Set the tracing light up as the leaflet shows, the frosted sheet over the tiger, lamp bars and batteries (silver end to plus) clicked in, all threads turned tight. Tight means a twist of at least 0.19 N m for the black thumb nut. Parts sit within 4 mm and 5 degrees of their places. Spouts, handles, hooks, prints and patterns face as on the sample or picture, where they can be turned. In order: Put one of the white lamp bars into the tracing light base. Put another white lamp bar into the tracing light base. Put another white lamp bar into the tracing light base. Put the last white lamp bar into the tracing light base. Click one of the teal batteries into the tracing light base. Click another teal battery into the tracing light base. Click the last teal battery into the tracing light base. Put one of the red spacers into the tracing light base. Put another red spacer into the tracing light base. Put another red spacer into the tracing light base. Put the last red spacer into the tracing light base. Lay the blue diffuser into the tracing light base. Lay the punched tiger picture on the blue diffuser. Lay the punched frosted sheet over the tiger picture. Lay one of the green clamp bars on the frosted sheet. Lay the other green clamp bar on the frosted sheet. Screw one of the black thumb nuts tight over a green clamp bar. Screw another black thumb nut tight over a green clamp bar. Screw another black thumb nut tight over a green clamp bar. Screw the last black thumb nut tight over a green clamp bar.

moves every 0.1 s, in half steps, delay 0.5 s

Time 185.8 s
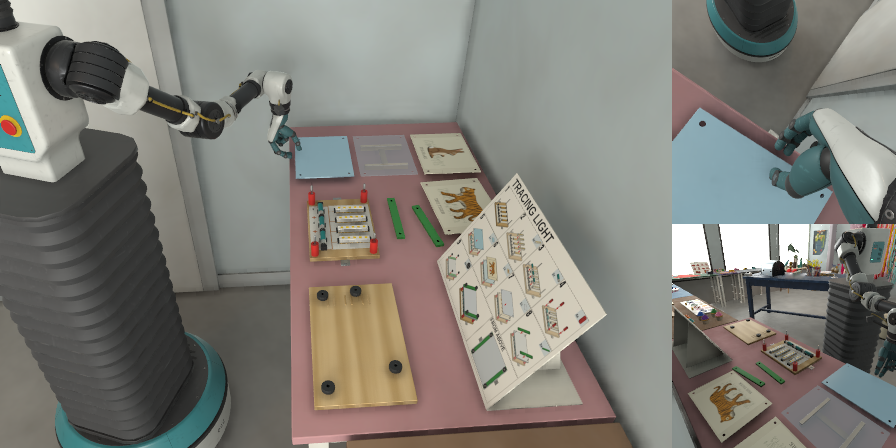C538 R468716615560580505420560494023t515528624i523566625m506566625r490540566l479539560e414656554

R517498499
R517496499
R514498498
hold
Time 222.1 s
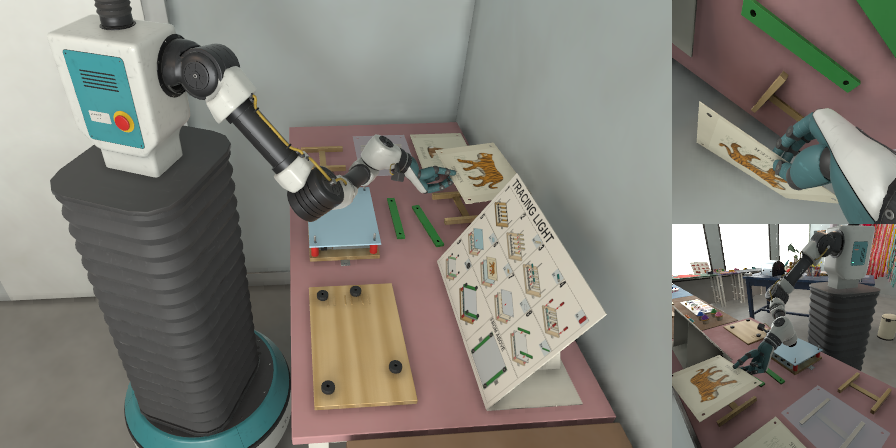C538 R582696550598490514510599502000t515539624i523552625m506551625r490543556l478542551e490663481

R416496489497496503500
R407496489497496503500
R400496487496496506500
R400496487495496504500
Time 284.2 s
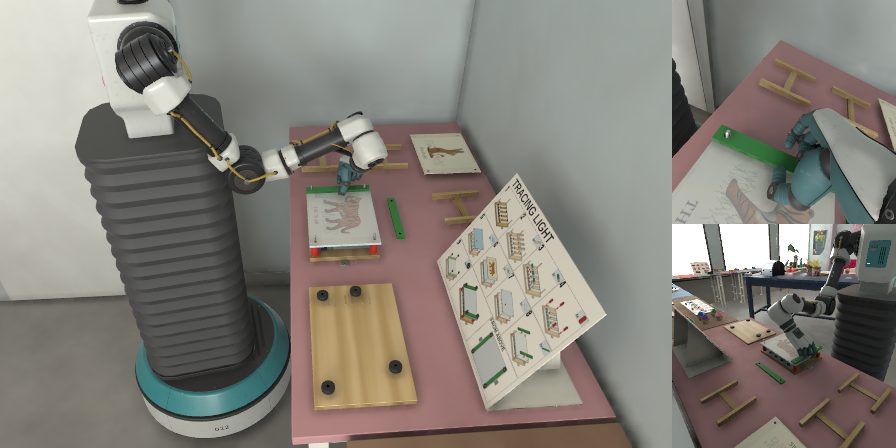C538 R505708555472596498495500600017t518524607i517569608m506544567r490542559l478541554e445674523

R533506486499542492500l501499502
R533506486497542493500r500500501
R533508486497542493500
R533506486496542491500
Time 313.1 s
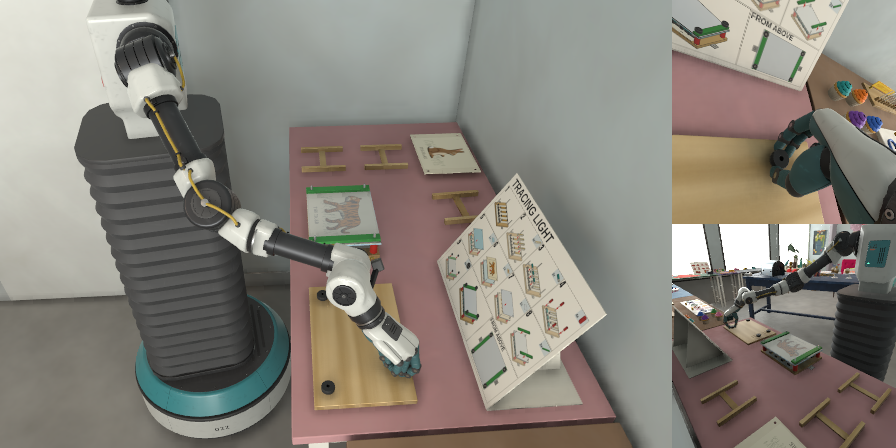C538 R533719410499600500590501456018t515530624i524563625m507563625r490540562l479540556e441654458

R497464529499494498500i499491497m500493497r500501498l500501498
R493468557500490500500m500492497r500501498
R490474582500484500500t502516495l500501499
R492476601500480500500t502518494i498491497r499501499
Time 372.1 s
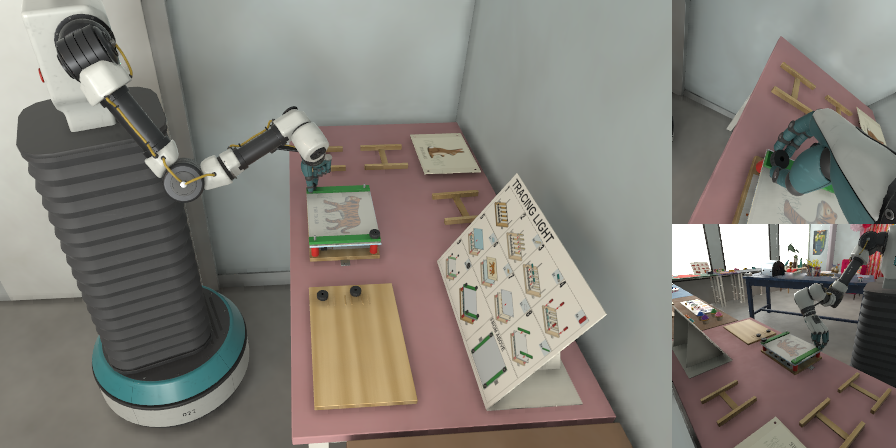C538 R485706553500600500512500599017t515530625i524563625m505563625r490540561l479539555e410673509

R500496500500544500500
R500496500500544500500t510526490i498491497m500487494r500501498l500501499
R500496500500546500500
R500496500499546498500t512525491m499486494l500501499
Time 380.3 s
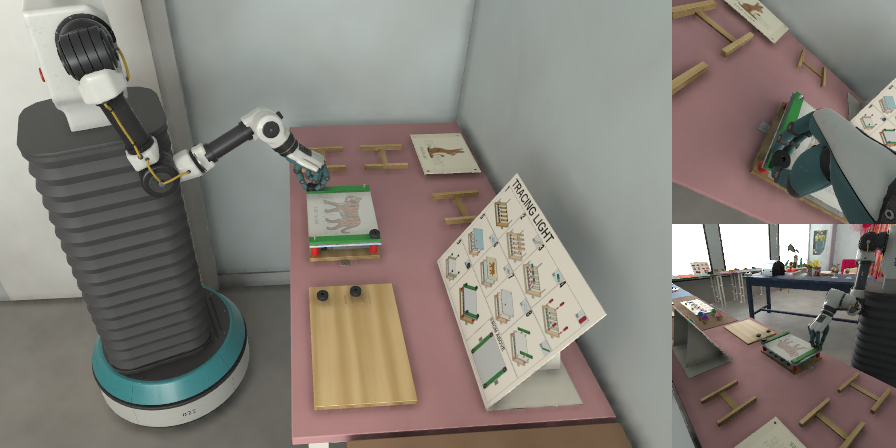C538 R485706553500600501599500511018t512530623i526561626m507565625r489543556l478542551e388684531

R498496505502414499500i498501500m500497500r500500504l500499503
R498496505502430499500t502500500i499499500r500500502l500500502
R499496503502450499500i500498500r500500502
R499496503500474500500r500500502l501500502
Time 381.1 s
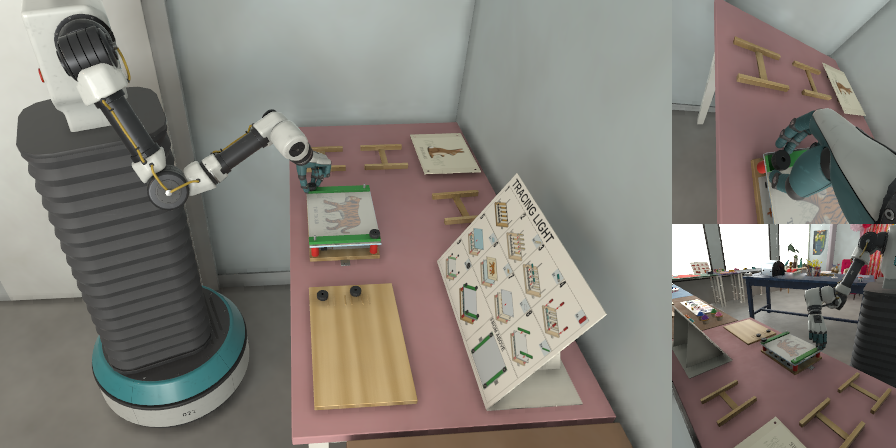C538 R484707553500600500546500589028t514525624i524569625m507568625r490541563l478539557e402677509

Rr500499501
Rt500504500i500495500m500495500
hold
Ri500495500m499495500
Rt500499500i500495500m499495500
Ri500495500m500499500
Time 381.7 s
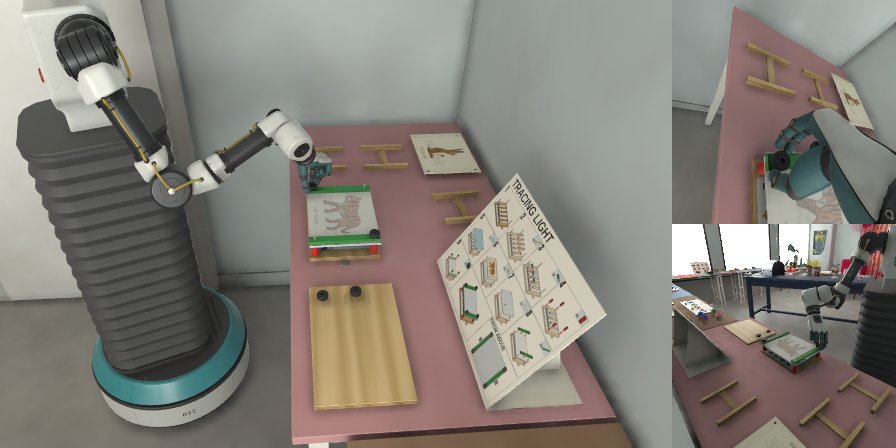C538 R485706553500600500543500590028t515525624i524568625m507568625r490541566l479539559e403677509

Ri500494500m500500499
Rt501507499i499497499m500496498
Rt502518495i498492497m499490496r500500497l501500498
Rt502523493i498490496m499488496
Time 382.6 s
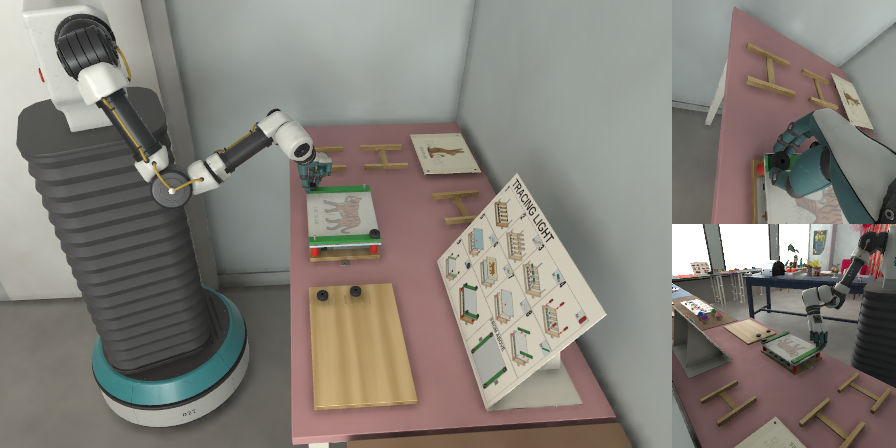C538 R485706554500600500543500590017t515529624i524560625m506562625r490540564l479539558e403677509

R499496498500536500500t506529489l500501498
R499496498499536498500r500501497l500501498
R498496496497538499500i497487495m498482491l500501498
R498496496497538499500
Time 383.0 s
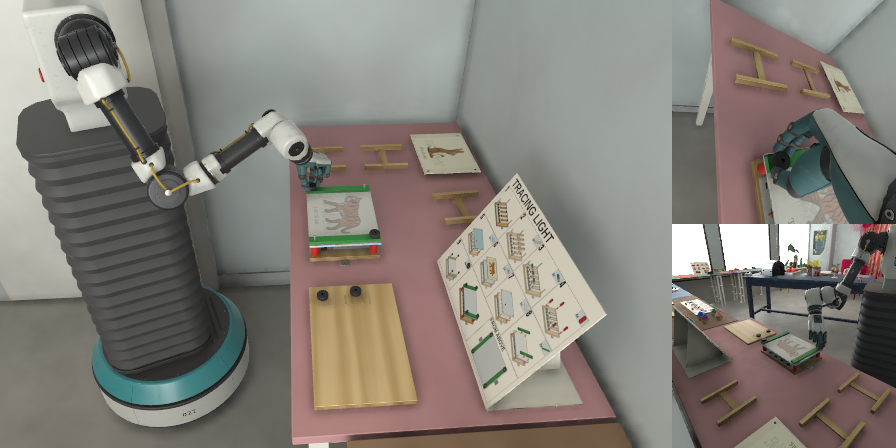C538 R484706554500600501560500580017t513530624i524559625m506563626r490540561l479539555e399679510

R498496496498538501500t510528489m498481491r500501499l500501499
R500496496498538501500
R500496496498538501500t513527489r500501499l500501499
R498496496497538499500
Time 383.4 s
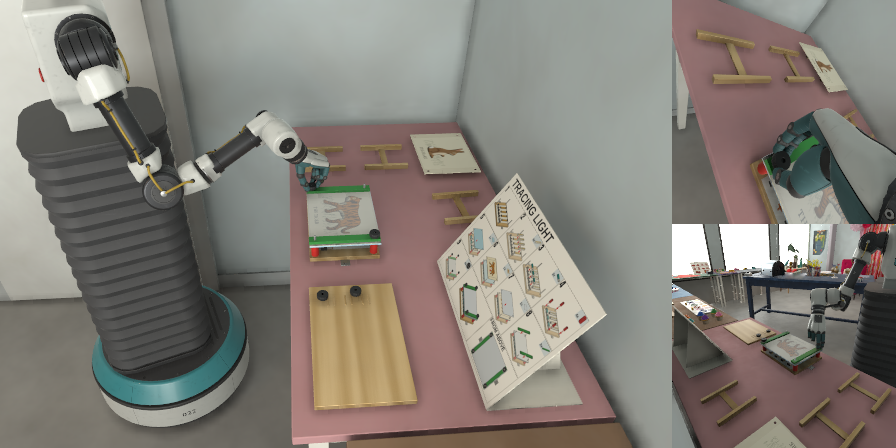C538 R484706554500600501577499564016t510531624i524559625m507564626r490541558l478540552e394681514

R498496496497538499500
R500496494497538499500t515528489m498480490r499502499
R500496494498540501500
R500496494498540501500t519528489m497479490
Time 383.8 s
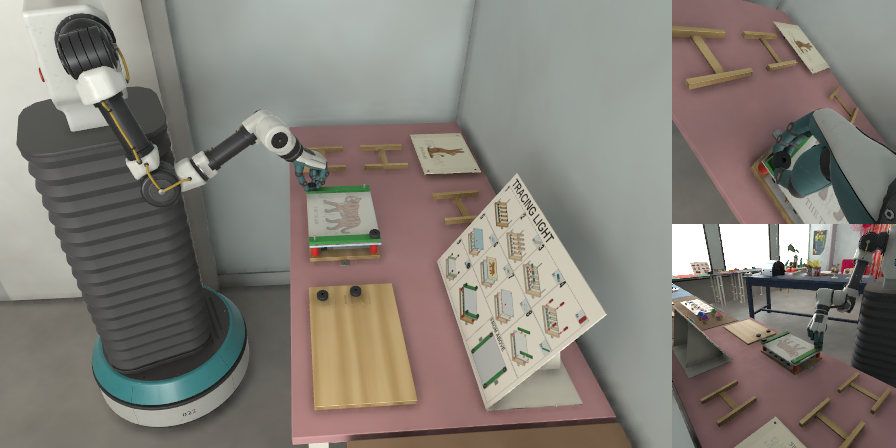C538 R484706554500600501590500544015t509531623i525558625m507564626r490541557l478541551e391683521

R500496494498538501500
R499496492497526499500t522528488
Rt513528488i497492497
Rt495520491i498491496m502481492
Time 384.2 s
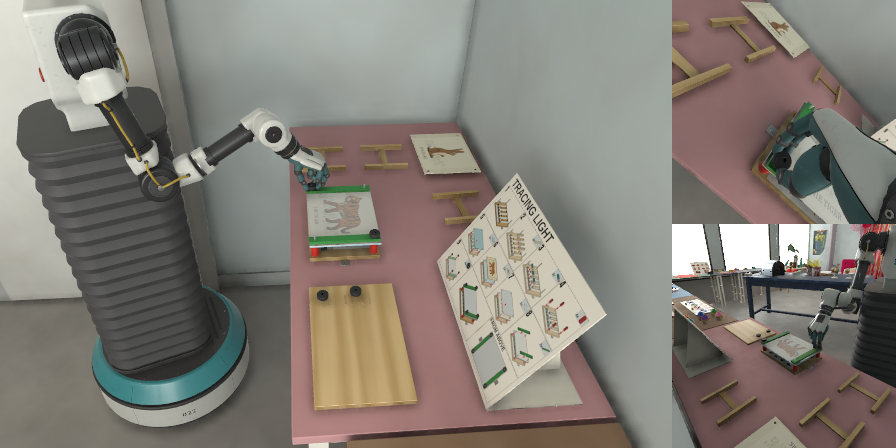C538 R484706554500600501598500521014t506532623i525557625m508565626r490543556l478542551e388684528

Rt492514494i498490496
Rm501483493
R489498489496498502500t492507497i498490496m498486494r500500501l500500501
R491498489496490502500t490494502i500500499m499496497r500498504l500500503
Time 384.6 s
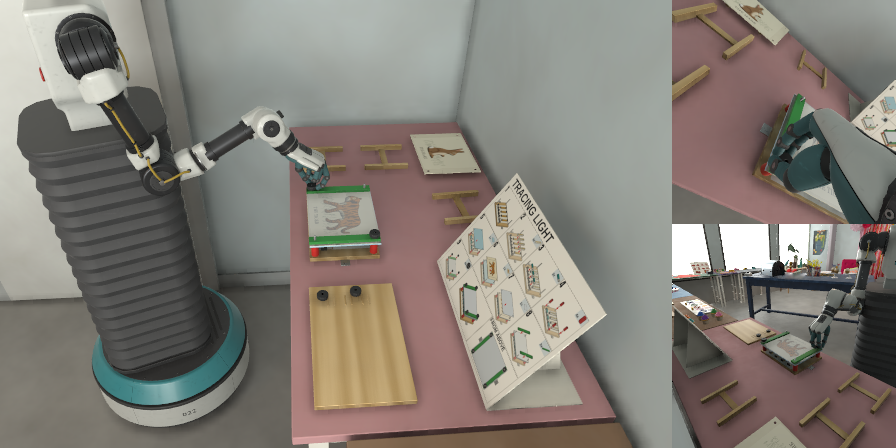C538 R485707555501600501600499505000t527545619i523554623m504562625r489543556l478542551e387684534

R491498489498488501500t489478506i501512501m499507499r500498507l501498506
R490498487498492501500t489472506i501516501m500511499r500498508l501498507
R490488487498502501500t487467507m500512500
R491476484497510503500t485464506m500507500r500499503l501499503
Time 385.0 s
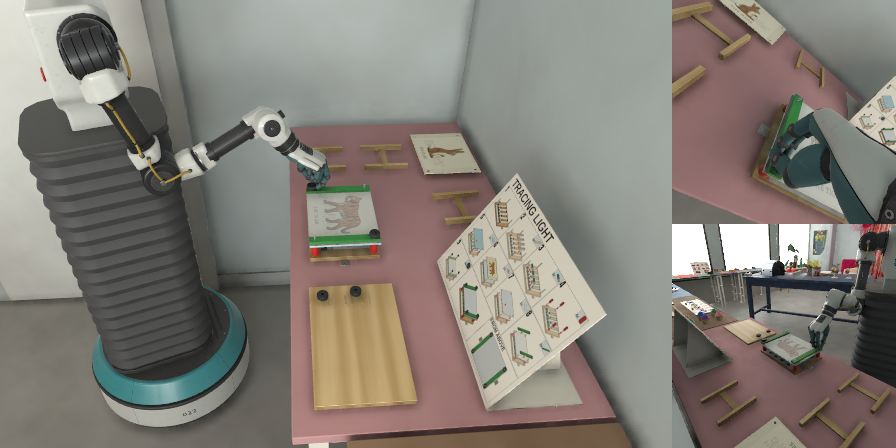C538 R486706555501600501600499504000t528549618i523556624m508561626r489543556l478542551e387684534

R504470472499506503500t483472502m500502500r500500502
R518468454500494500500t495496500
R525480429500482500500t501507500
R528494406500474500500t504511500
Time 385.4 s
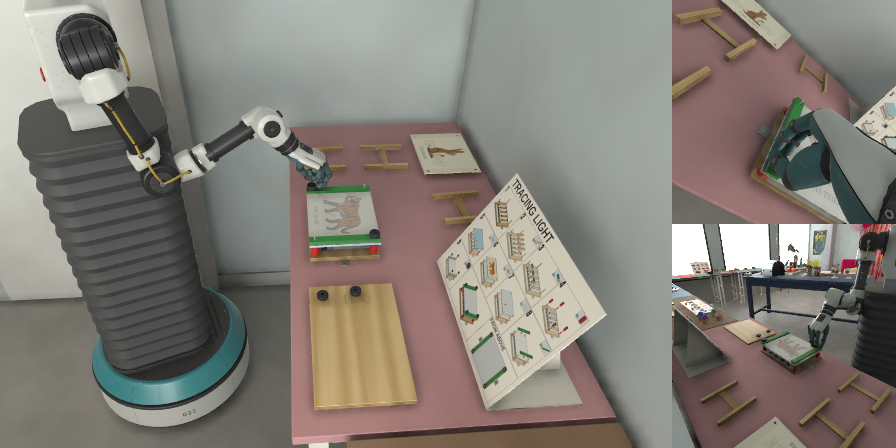C538 R485705553501600501600499510021t525535621i524570625m506571625r490541564l478540558e388684532

R528498395500470500500t503507500
R527500387500470500500
R523500387500470500500
R521502388500470500500
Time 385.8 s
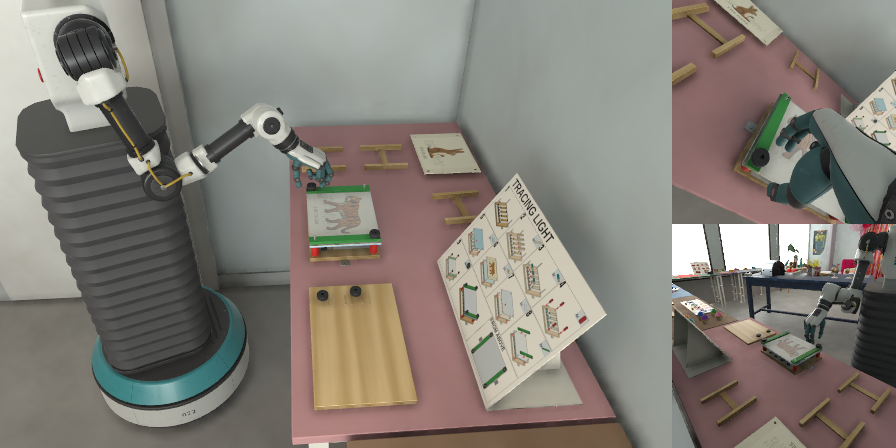C538 R487700544500600500599500512043t512514624i524572625m506573625r490541566l479539559e393682520

R516502387500470500500
R512502387502470499500
R509500386502470499500
R505500386500472500500
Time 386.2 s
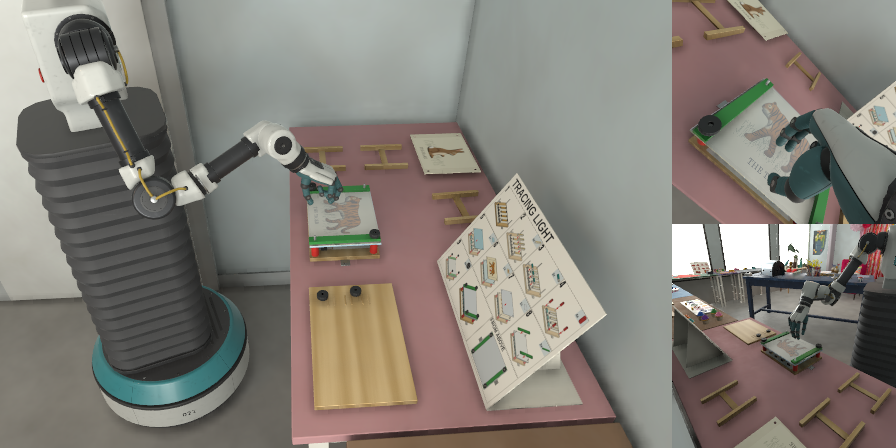C538 R493701523500600500595500531036t515521624i524572625m506573625r490541566l479539559e397671487

R500500385500472500500
R496502385500472500500
R495500388500472500500
R494502390500474500500
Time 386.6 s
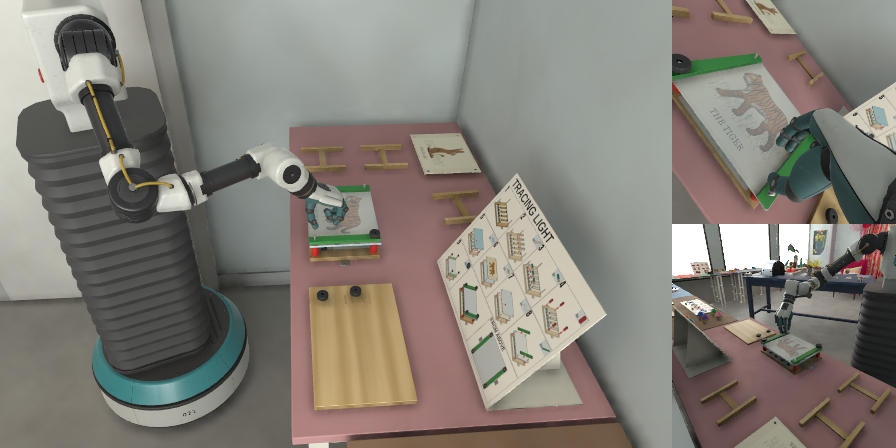C538 R496702500500600500586500550036t515521624i524572625m506573625r490541566l479539559e399648463

R493512405500476500500
R491528426500480500500
R492542454500486500500
R493544479500492500500
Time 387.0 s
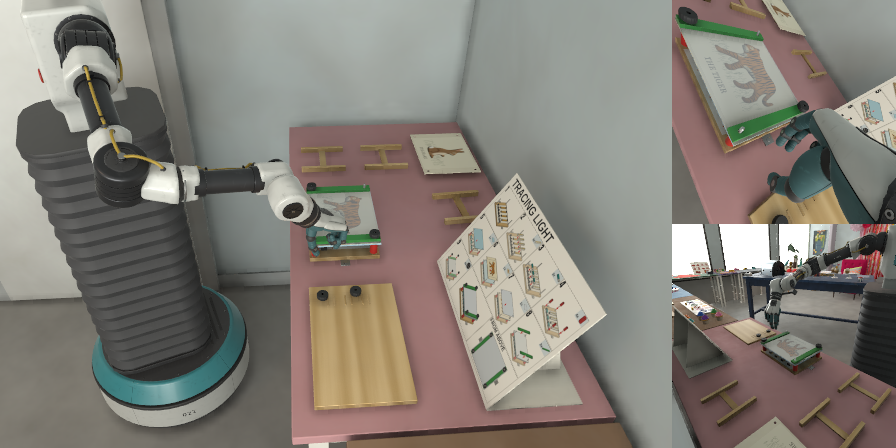C538 R496703477500600500576500565036t515521624i524572625m506573625r490541566l479539559e402631455

R496534495
R496516502
hold
hold
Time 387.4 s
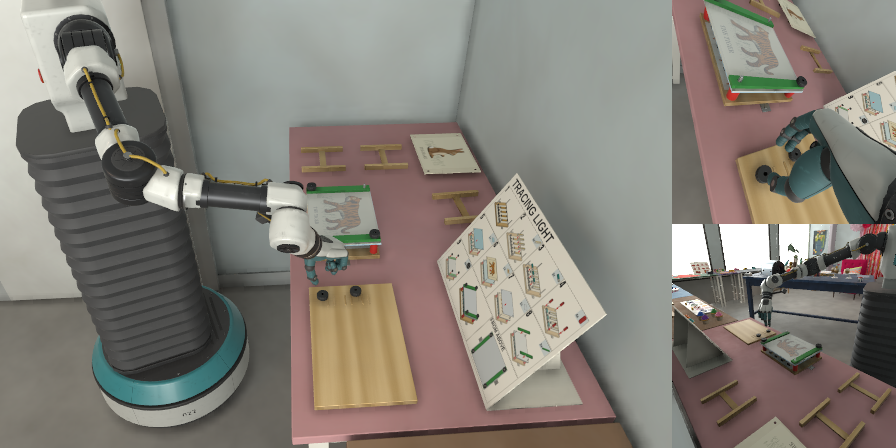C538 R495708461500600500566499575036t515521624i524572625m506573625r490541566l479539559e407636460

hold
hold
hold
R498492505
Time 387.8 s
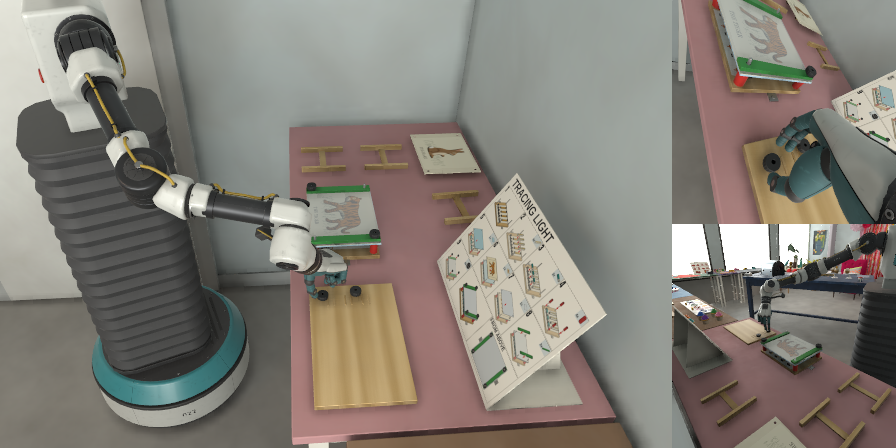C538 R495713460500600501565499576036t515521624i524572625m506573625r490541566l479539559e408640463

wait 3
R496506502
R496514502
R497520503
R499518503498500501500
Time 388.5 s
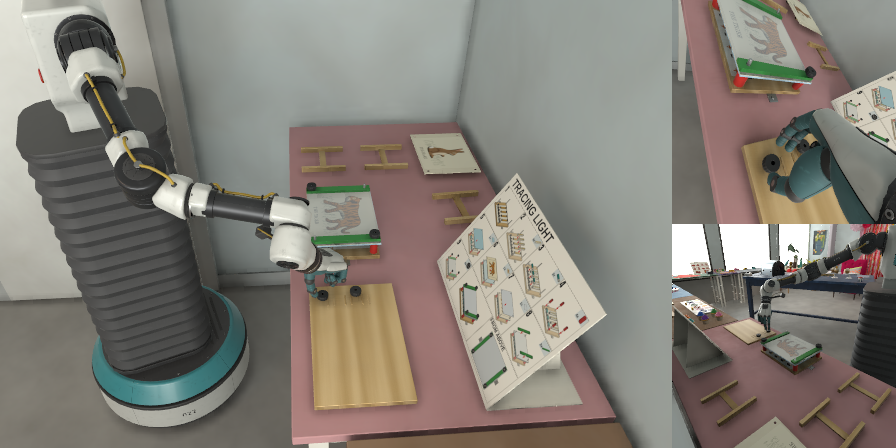C538 R495713460500600500565500576036t515521624i524572625m506573625r490541566l479539559e408640463

R497514503
R497508503
R497502503500500500500
hold
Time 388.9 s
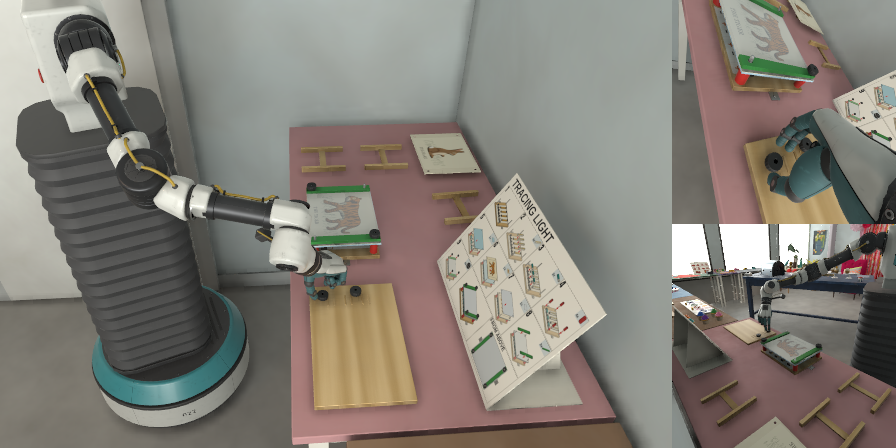C538 R495715460500600500565500576036t515521624i524572625m506573625r490541566l479539559e409642465

hold
hold
Rt500503500i500495500m500496500
hold
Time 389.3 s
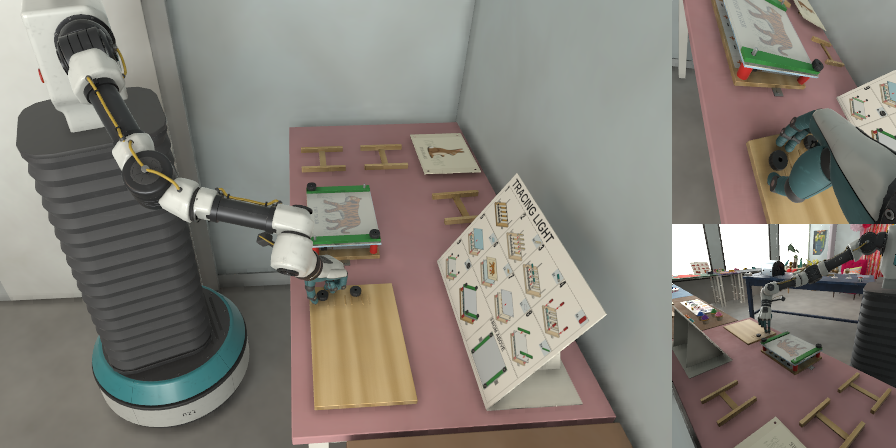C538 R495718460500600500565500576036t515521624i524572625m506573625r490541566l479539559e410644466

Rt500504500i500495500m500496500
Rt500503500i500495500m500496500
Rt500503500i500495500m500496500
Rt500503500i500495500m500496500
Rt500504500i500495500m500496500
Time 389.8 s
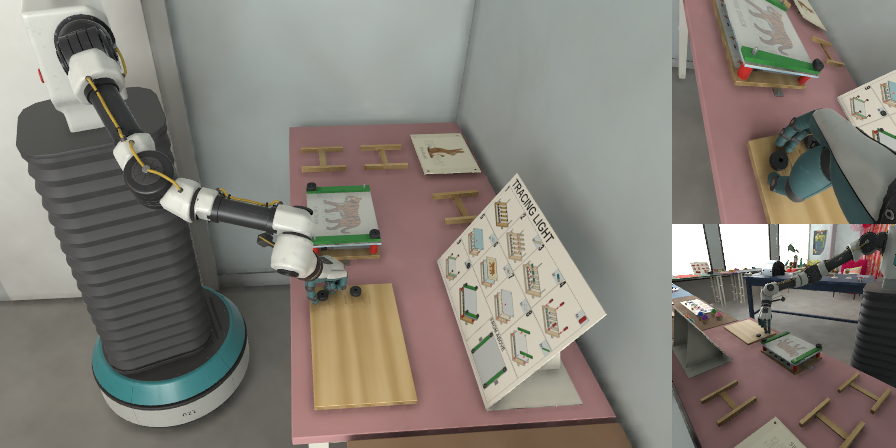C538 R495718460500600500565500576031t515523624i524569625m506570625r490541566l479539559e411644467

Rt500504500i500494500m500496500
Rt500499500i500500499m500496500
Ri499500499m500496500
Rt501505499i499496499m500499500
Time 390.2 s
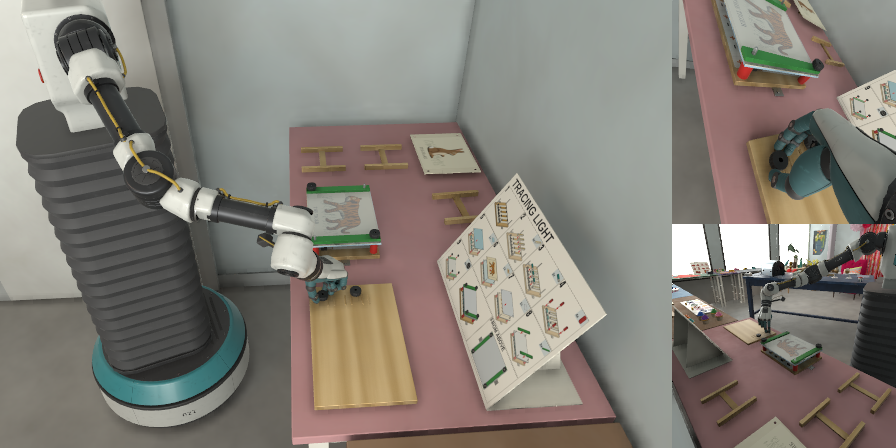C538 R495718460500600500565500576023t515526624i524563626m506565625r490541566l479539559e411644467

Rt501513497i499492499m500498499r500500498l500500499
Rt501514497r500500497l500500497
Rt501514497i499492498m500496498l501500497
Rt502514496i498491497m500495497r500500497
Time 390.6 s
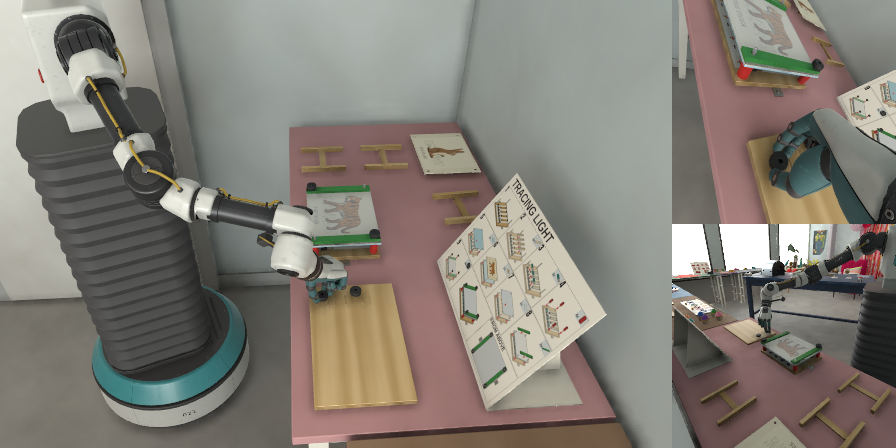C538 R495718460500600500565500576021t515525625i524562625m506561625r490541566l479539559e411644467

Rr500500497l501501497
hold
Rr500500497
Rm499495499r500501497l500500498
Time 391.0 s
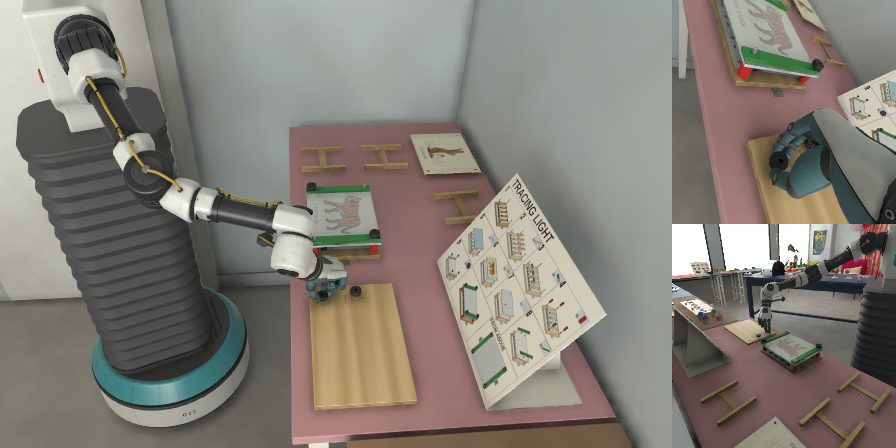C538 R495718460500600500565500576018t515528624i525561626m506562625r490541563l479539557e411644467

R497492503
R497478503t502515496i498491497r500501497l500501498
R499458507i498490497m500495498
R504442526t502516496r500501498l500501499
R511440547l500501499
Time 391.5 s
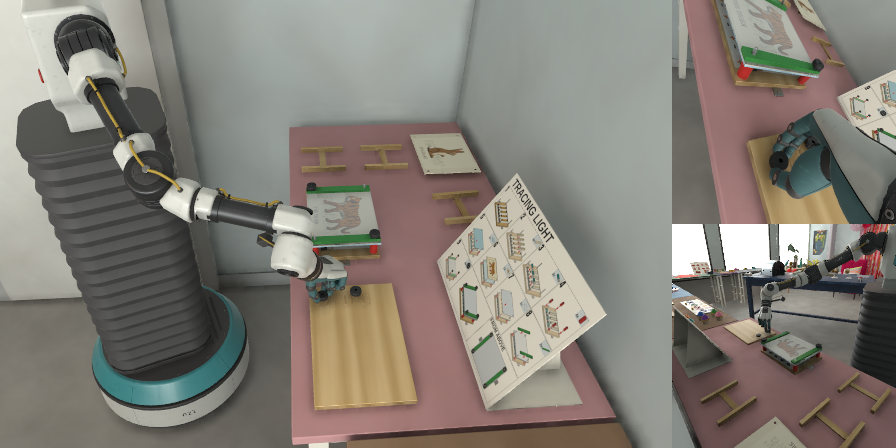C538 R495718460500600500565500576018t515528624i524560626m507561624r490540560l479540554e411644467

R519450579i498489496m500494497r500501499
R526464600
R532476614500502500500
R536482619m500495498
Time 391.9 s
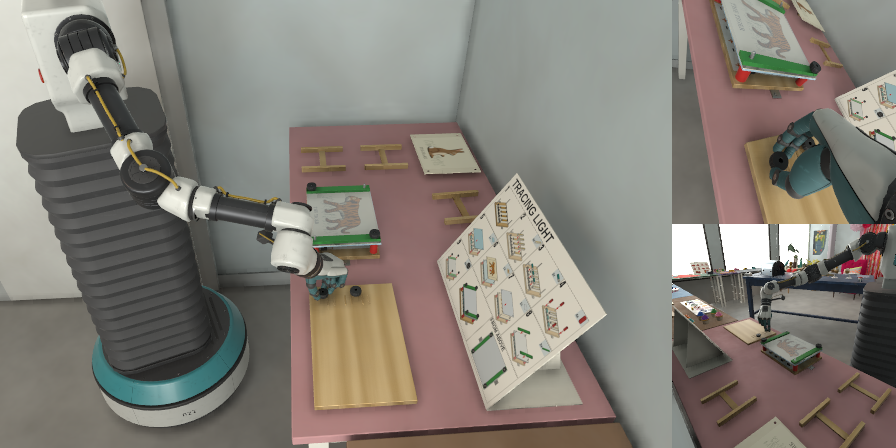C538 R495714460500600500565500576018t515528624i524560626m506561625r490542557l479541552e408641463

R534486620
R535486622
R534486620
R534484620
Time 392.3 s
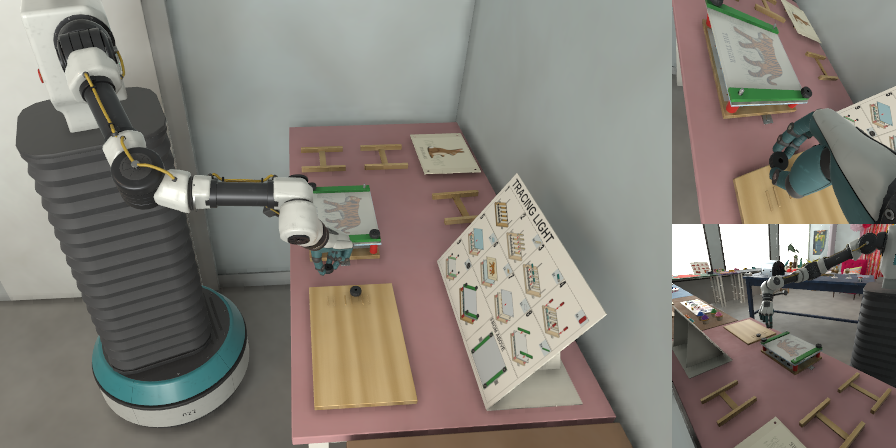C538 R499706476500600500565501576017t515528624i524560626m506561625r490542556l478542551e408643464

R534484618500502500500
R534486618t502518495
R534486618
R532484619
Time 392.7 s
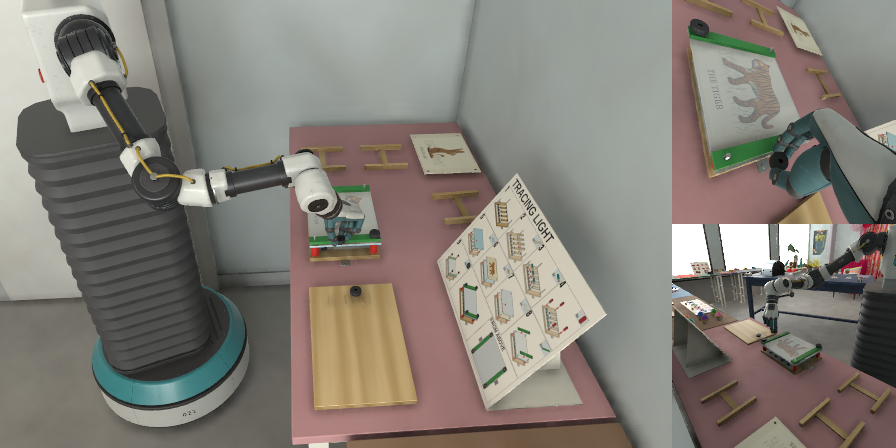C538 R506704496499600500566501575017t515528624i524560626m506561625r490542556l478542551e412652475

R533484616i498489496
R531486611
R527486601
R522488586499502498500t503519495i497488496m500494498
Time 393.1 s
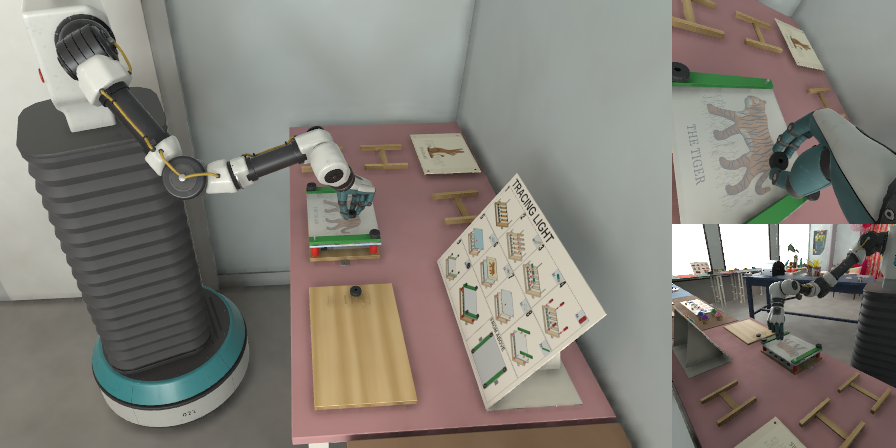C538 R514701522499600500567501575017t515528624i524560626m506561625r490542556l478542551e422661500

R517498562
R509506544
R503506523
hold
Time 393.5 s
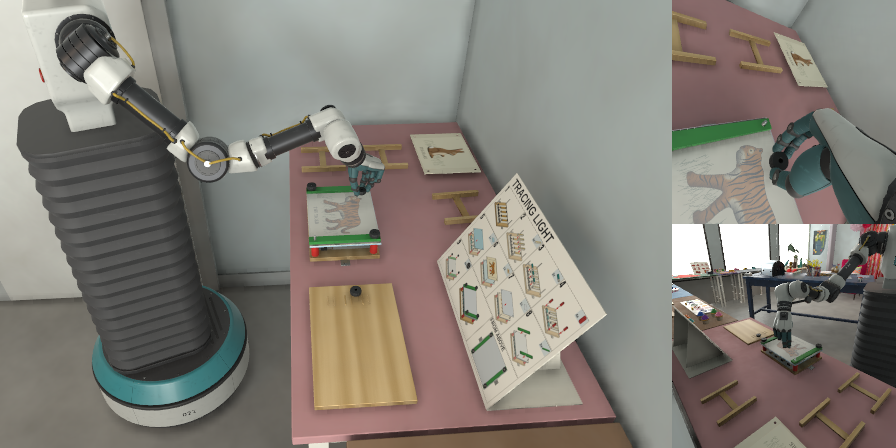C538 R521699544499600500566501575017t514528624i525560626m506561625r490542556l478542551e429659521

hold
hold
hold
hold
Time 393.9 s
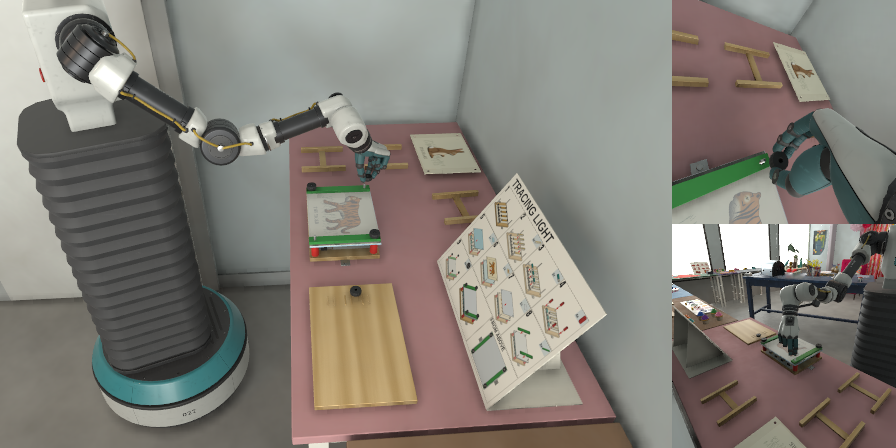C538 R524700556499600500567501574017t515529624i524560626m506561625r490542556l478542551e432657529

R497498499
hold
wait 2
R488498503
R480502504
